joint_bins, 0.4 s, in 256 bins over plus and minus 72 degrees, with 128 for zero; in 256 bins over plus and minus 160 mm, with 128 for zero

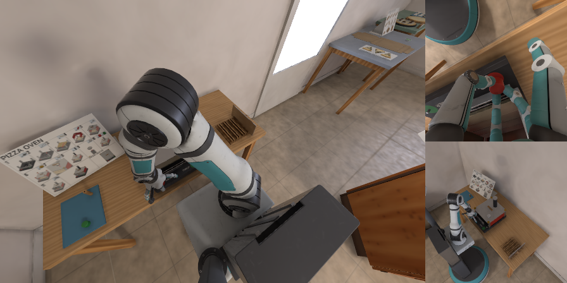R joints -45 24 134 -26 16 60, 365 264 77, 18 1 -98, 97 17 18, 24, tips 0 -16 143, 89 -29 145, 11 18 146, -12 18 146, -89 -29 145. Torso joints 710. Base. Camera 1 151 844, 47 -30 -83, -53 -85 0

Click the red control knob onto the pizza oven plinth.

130 128 129 128 127 126 14 128 128 128 128 128 128 128 128 128 128 128 128 128 128 128 128 128 128 128
